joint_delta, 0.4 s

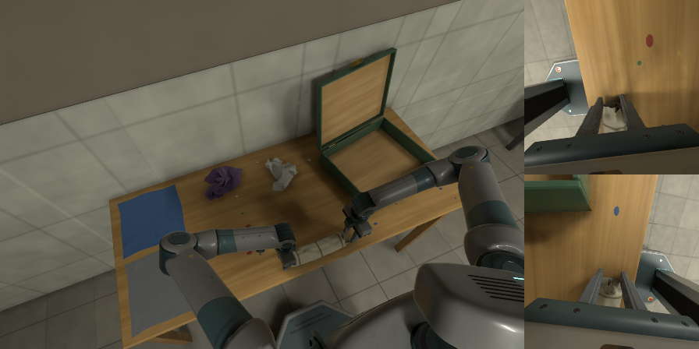R joints 70 45 -114 119 60 -67 -7, 411 -228 21, -7 0 -100, -100 1 7, 40. L joints 71 25 -114 114 63 -69 7, 411 80 22, -7 0 -100, 100 0 -7, 40. Torso joints 842. Base. Camera 139 231 1168, 52 -16 -84, -36 -93 -4

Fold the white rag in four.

R519525506541490485512500 L520512505543490476527500 B500500500
